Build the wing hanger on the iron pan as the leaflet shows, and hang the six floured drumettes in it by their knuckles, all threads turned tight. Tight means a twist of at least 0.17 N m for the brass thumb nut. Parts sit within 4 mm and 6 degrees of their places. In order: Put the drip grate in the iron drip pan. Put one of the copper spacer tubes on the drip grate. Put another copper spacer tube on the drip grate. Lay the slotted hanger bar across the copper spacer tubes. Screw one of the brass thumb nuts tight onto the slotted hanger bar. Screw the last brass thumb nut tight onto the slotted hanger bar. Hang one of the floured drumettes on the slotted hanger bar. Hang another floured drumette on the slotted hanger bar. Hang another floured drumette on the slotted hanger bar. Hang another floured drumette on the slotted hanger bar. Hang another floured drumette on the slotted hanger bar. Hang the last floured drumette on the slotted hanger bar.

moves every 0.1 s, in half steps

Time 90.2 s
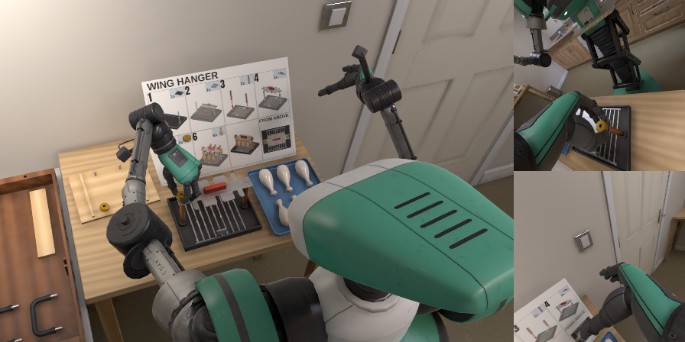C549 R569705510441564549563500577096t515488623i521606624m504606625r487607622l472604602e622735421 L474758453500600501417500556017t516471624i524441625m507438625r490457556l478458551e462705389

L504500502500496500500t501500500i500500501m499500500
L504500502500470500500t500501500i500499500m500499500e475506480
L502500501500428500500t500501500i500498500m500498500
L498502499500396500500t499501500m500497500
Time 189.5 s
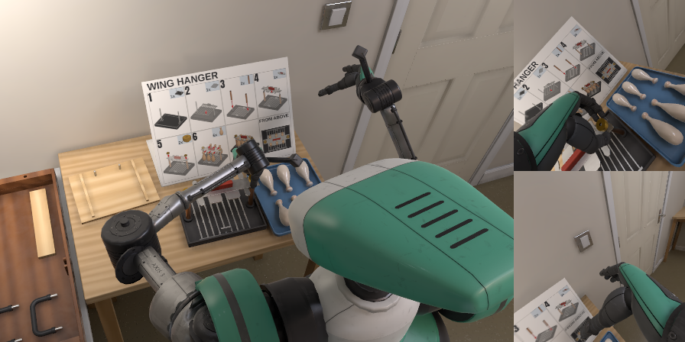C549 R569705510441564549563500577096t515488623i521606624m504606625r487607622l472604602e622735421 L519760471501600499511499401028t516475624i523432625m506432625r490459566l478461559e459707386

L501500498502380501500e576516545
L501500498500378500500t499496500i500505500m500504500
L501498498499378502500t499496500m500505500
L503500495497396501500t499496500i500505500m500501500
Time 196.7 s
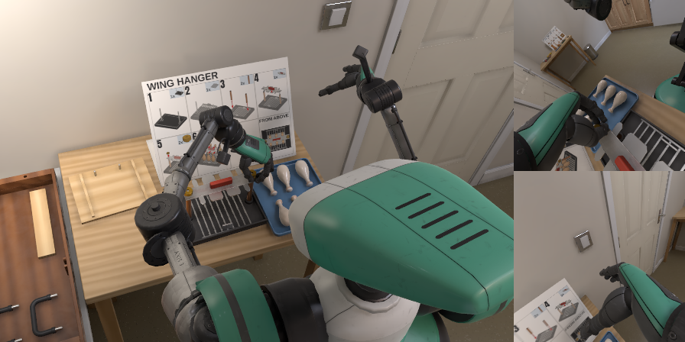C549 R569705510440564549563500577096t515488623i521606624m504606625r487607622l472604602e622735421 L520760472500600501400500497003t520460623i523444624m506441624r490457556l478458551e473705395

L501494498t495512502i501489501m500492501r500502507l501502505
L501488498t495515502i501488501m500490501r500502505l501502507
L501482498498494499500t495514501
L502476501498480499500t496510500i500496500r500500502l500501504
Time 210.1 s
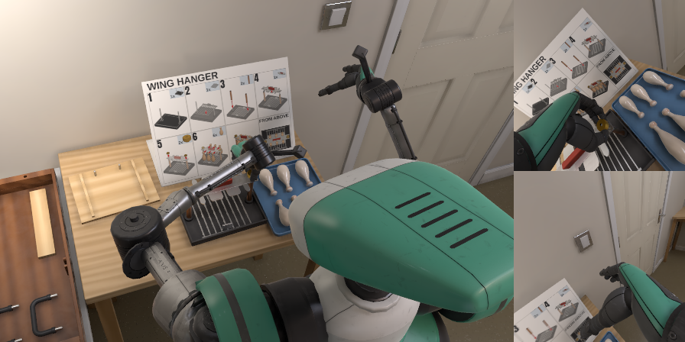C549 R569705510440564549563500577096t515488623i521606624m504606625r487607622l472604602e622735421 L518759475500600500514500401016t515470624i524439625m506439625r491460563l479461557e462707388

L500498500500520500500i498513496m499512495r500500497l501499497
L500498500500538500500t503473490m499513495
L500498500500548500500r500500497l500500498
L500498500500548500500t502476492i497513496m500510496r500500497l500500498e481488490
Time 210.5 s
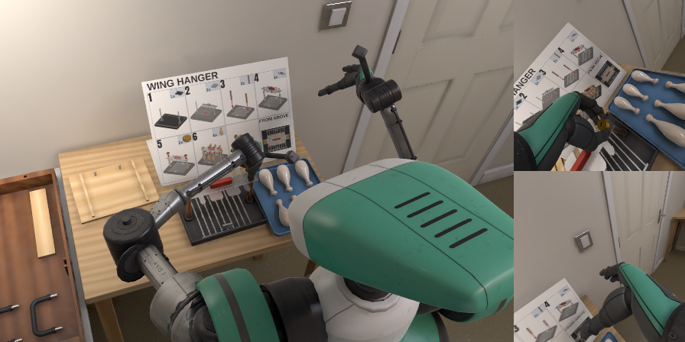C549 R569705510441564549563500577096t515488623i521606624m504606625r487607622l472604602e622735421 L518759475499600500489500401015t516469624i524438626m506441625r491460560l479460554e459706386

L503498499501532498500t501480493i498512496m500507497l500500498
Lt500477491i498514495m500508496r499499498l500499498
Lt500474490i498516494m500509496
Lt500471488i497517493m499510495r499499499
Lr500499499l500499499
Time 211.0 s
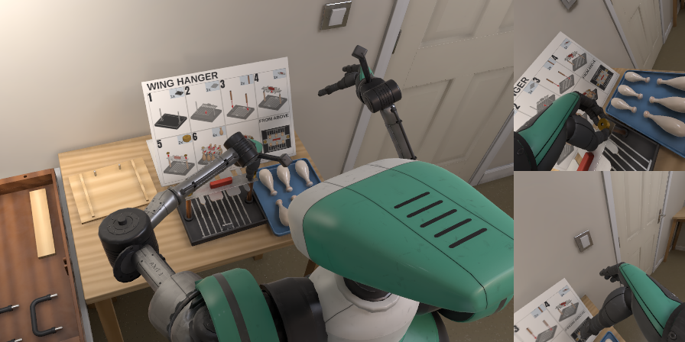C549 R569705510441564549563500577096t515488623i521606624m504606625r487607622l472604602e622735421 L518759475500600500479500402014t517469624i524437626m506442624r490459557l479459552e458705386

L505498498500510500500
L505498498499526502500t499472488r500499499
L507498499500530500500
L505498498500520500500
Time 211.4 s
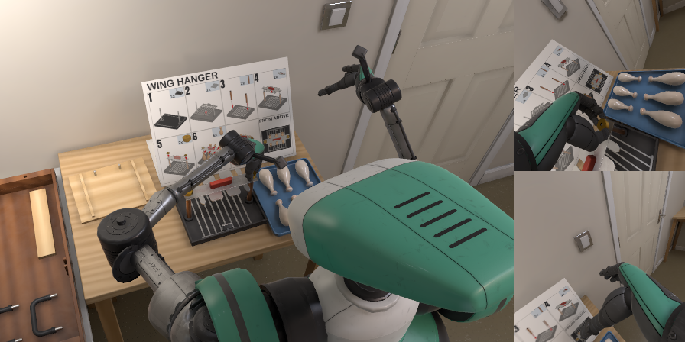C549 R569705510441564549563500577096t515488623i521606624m504606625r487607622l472604602e622735421 L518759475500600500465500406014t517468624i524438625m505442624r490458556l478459551e457705385

Lr500498499
L504498500
hold
L504498500498502499500t497473489m501510495
L507498499498518499500
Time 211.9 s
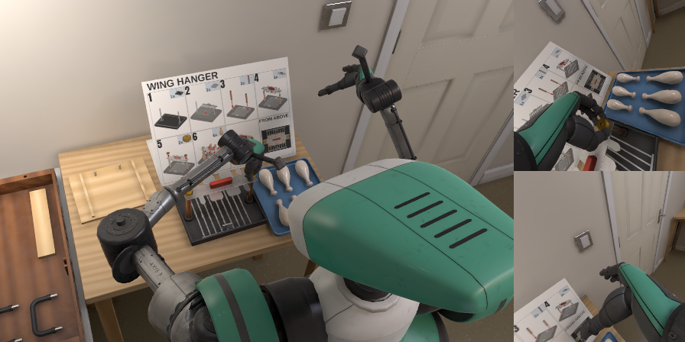C549 R569705510441564549563500577096t515488623i521606624m504606625r487607622l472604602e622735421 L518759475499600500464500407013t518468624i524438625m505442624r490457556l478459551e457705385

L507498499500530500500
L508498498501526498500
hold
L508498498500504500500t496472489
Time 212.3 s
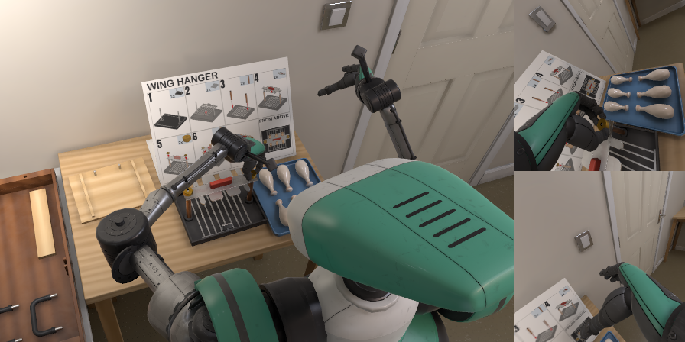C549 R568705510441564549563500577096t515488623i521606624m504606625r487607622l472604602e622735421 L518759475500600500451500413014t518468624i524438625m505442624r490457556l478459551e457705385

hold
hold
L508498498498518499500t495472488m501509496
L508498498498534499500
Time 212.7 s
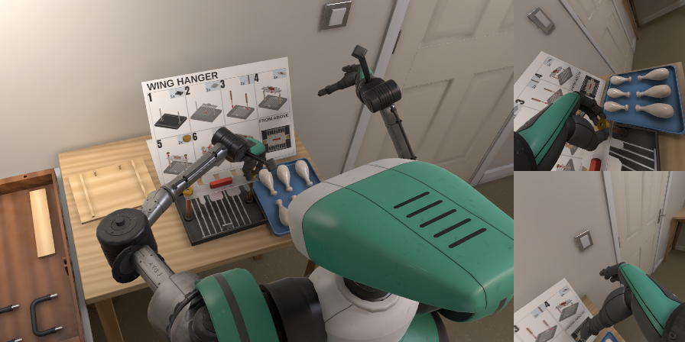C549 R569705510441564549563500577096t515488623i521606624m504606625r487607622l472604602e622735421 L518759475499600500447500415014t517468624i524438625m505442624r490457556l478459551e457705385

L508498498500528500500
L509498496500514500500
Lt494472488
hold
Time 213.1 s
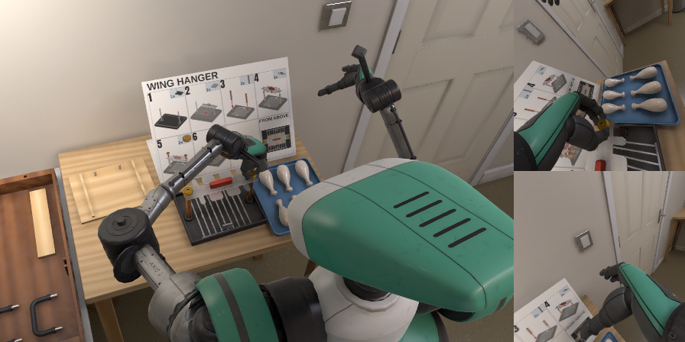C549 R569705510441564549563500577096t515488623i521606624m504606625r487607622l472604602e622735421 L518759475499600500437500422014t517469624i524438625m506441624r490457556l478459551e458705386

hold
L509500496498518499500
L510500494498534499500t494473489m500509496
L510498494500530500500
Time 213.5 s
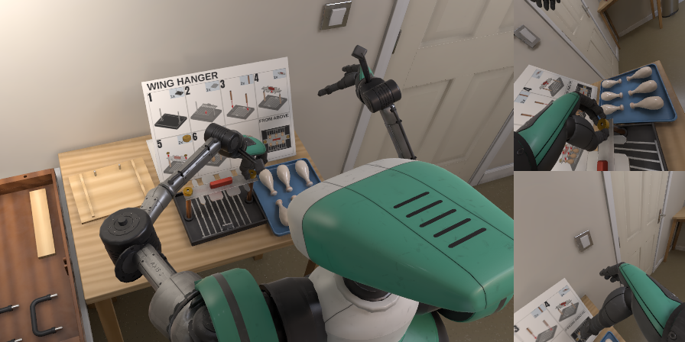C549 R569705510441564549563500577096t515488623i521606624m504606625r487607622l472604602e622735421 L518759475500600500430500429014t516469624i524438625m506441625r490457556l478459551e459706386

hold
hold
hold
L510500494498520499500
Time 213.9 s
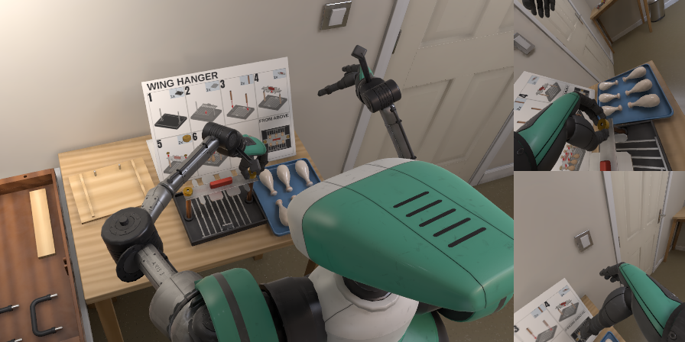C549 R568705510441564549563500577096t515488623i521606624m504606625r487607622l472604602e622735421 L518759475499600501426500433014t516469624i524438625m505441625r490457556l478459551e459706386

L510500494498534499500
L510498494498530499500t493473488i498516494
hold
hold
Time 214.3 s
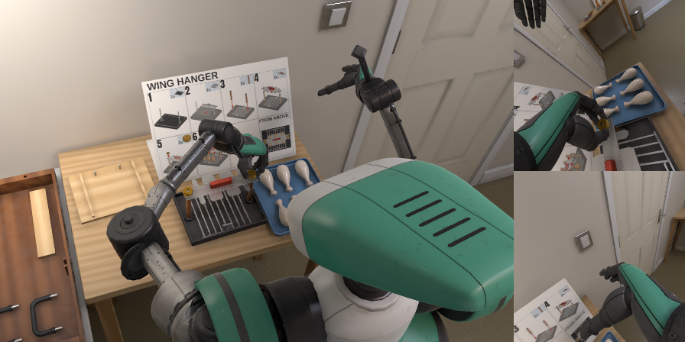C549 R568705510441564549563500577096t515488623i521606624m504606625r487607622l472604602e622735421 L518759475500600501417500445014t516469624i525438625m505442624r490457556l478459551e462707388

hold
L511500492498500499500t496486495i498507498m500504498e499494502
L511500492498496499500t501500500i499500500m500501500
L510498494500494500500t500501500i500499500m500499500
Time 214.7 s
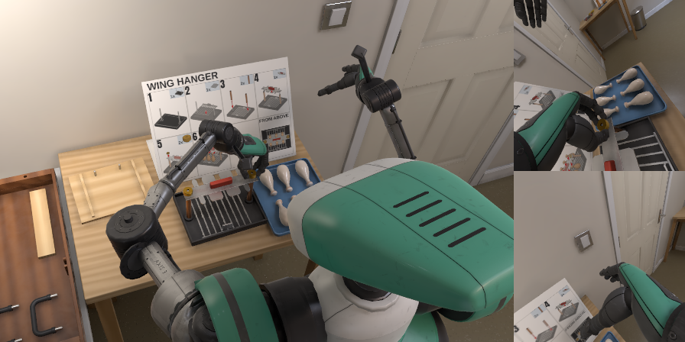C549 R568705510441564549563500577096t515488623i521606624m504606625r487607622l472604602e622735421 L518759475500600501418500443015t516470624i525438625m505441625r490457556l478459551e461706388

L508500493499490502500t500501500i500498500m500498500
L507500492497488501500t500500499i500497500m500497500
L503500495498486499500t500500499i500496500m500498499
Lt500503500i500495500m501493500r500502504l500500502
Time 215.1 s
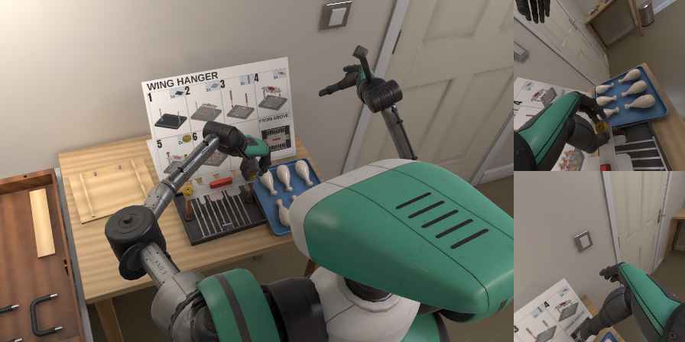C549 R569705510440564549563500577096t515488623i521606624m504606625r487607622l472604602e622735421 L519759474500600500422500437022t516473624i525435625m505437625r490457556l478459551e460706387

Li499496500m501492500r500501503l500501503
Lt499502500m501494500r500502507l501502506
Lm501499500r500501504
Lr500500504l500500503
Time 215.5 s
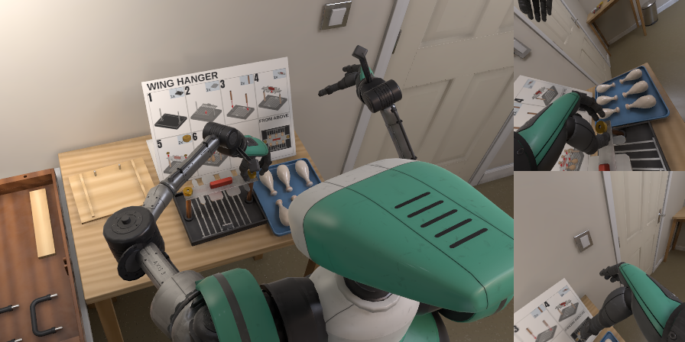C549 R569705510441564549563500577096t515488623i521606624m504606625r487607622l472604602e622735421 L519759474500600500423500436030t515476624i524431625m506430625r490459562l479460556e460706387

Rm500499500 Lr500500502l500500502
Ri498500500m500485500r500492501l500499501 Lr500500502l500500502
Ri496500500m500453485r500462496l502480507
Ri495500500m501445465r502437471l505448498 Lr500501501
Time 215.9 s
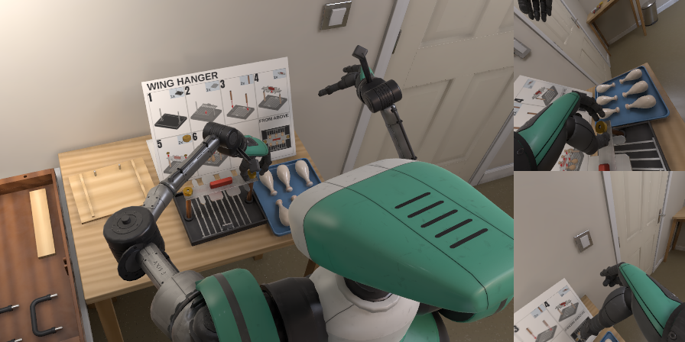C549 R569705510441564549563500577086t515488623i518605624m504573619r487581621l473592608e622735421 L519759474500600500423500436029t515476624i524431625m506431625r490459565l479460559e460706387

Rm502458453r502447450l507438471 Lr500501501l500500501
Ri498500500m502482464r502474451l505459452 Lr500501501
Rr501495473l502486464
Rl500501485
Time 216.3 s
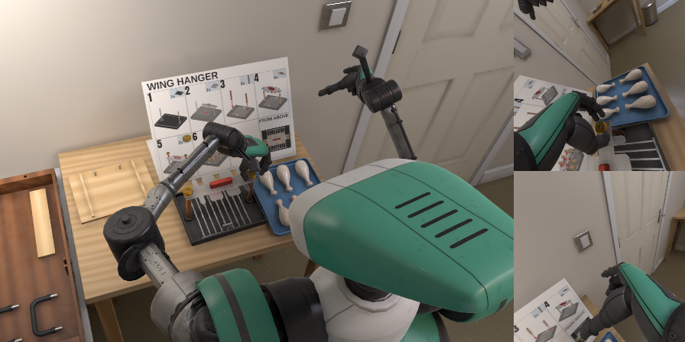C549 R569705510440564549563500577072t515488623i516605624m506543575r490540568l478538564e622735421 L519759474500600500423500436029t515476624i524431625m506431625r490460566l478461560e460706387

Rl501500497
R495494493503494495500t500503501i500497501r500500498l501500496 L500488500
R484482480508484489500t500509502i500491502m500500498r500500497 L500466500500498500500
R476472469512476482500t500501500i500499500m500500499r500501499 L494444499502492496500
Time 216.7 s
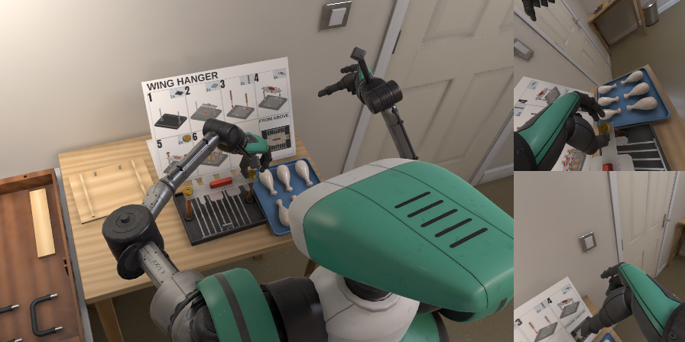C549 R567703508441565547558494581063t515493625i516599625m506543574r490540565l479539560e623735422 L519755474500600500424500435029t515476624i524431625m506431625r490460566l478460560e459705387

R472468462514470478500t499500500i500501500 L487432495502480492500
R471468462516468479500t500499500i500501500m500500501 L480430496503470486500
R471472462516468479500 L480434496505466482500
R472478464516470479500t500504501i499495501 L478440495505464482500e461480467
